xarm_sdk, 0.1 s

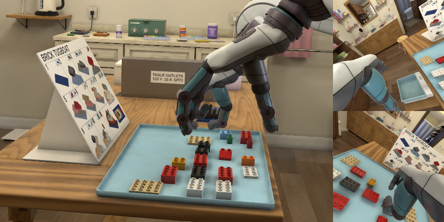R 705 119 85, 0 1 -100, 99 13 0, 11, tips 24 36 133, 26 79 135, 8 54 92. L 582 542 215, 0 0 -100, -94 -33 0, 119, tips 22 14 152, 30 -130 154, 6 -130 154. Base. Camera 458 1436 438, 24 -94 -23, -97 -26 4
right.set_servo_cartesian([704.9, 119.0, 85.1, -180.0, -0.7, 97.4])
right.set_gripper_position(76)
right.move_thumb(24.4, 35.8, 132.7)
right.move_index(26.2, 79.4, 135.0)
right.move_middle(8.5, 54.2, 92.3)
left.set_servo_cartesian([581.8, 542.2, 215.3, 179.8, 0.0, -70.7])
left.set_gripper_position(850)
left.move_thumb(21.5, 13.6, 151.9)
left.move_index(29.9, -129.6, 153.6)
left.move_middle(5.8, -130.1, 154.5)
base.move(0.0, 0.0, 0.0)

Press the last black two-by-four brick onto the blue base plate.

right.set_servo_cartesian([696.3, 171.9, 79.7, -180.1, -0.8, 97.3])
right.set_gripper_position(82)
right.move_thumb(24.2, 36.1, 132.6)
right.move_index(26.2, 80.6, 135.0)
right.move_middle(8.5, 54.0, 92.6)
left.set_servo_cartesian([581.5, 542.0, 215.2, 179.8, -0.1, -70.8])
base.move(0.0, 0.1, 0.0)
